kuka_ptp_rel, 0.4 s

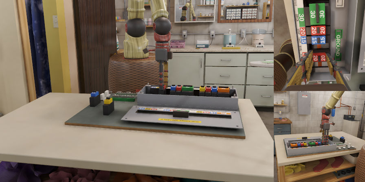R joints -7 12 36 98 0 34 -61, 532 59 90, 0 0 -100, 92 -39 0, 40. Torso joints 277. Camera 1853 -234 410, -96 12 -25, 13 99 -3

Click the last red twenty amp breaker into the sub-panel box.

PTP_REL {A1 0.06, A2 -1.15, A3 -0.54, A4 0.56, A5 0.08, A6 1.25, A7 -0.16}
GRIP(54.8)
